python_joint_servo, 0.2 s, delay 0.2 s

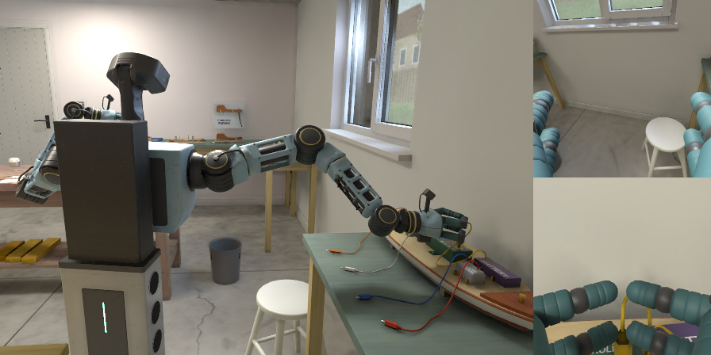R joints 131 60 97 84 -1 -57 -46, 29 -907 163, 9 -100 -3, -100 -9 0, 5, tips 19 -11 109, 19 11 109, -19 11 109, -19 -11 109. L joints 41 49 6 122 -79 74 -104, 453 176 371, 50 -83 -23, -86 -49 -10, 112, tips 19 66 131, 19 -66 131, -19 -66 131, -19 66 131. Torso joints 606. Camera -893 -456 476, 97 9 -22, 9 -100 2
right.servo_j([2.279, 1.045, 1.693, 1.472, -0.026, -0.991, -0.798])
right.gripper.move(0.005)
right.move_thumb(0.019, -0.011, 0.109)
right.move_index(0.019, 0.011, 0.109)
right.move_middle(-0.019, 0.011, 0.109)
right.move_ring(-0.019, -0.011, 0.109)
left.servo_j([0.719, 0.852, 0.103, 2.124, -1.379, 1.300, -1.820])
left.gripper.move(0.112)
left.move_thumb(0.019, 0.066, 0.131)
left.move_index(0.019, -0.066, 0.131)
left.move_middle(-0.019, -0.066, 0.131)
left.move_ring(-0.019, 0.066, 0.131)
torso.move(0.606)

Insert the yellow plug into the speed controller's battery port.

right.servo_j([2.277, 1.053, 1.702, 1.470, -0.021, -0.996, -0.807])
right.gripper.move(0.000)
right.move_thumb(0.019, -0.006, 0.108)
right.move_index(0.019, 0.006, 0.108)
right.move_middle(-0.019, 0.006, 0.108)
right.move_ring(-0.019, -0.007, 0.108)
left.servo_j([0.719, 0.852, 0.102, 2.124, -1.379, 1.299, -1.819])
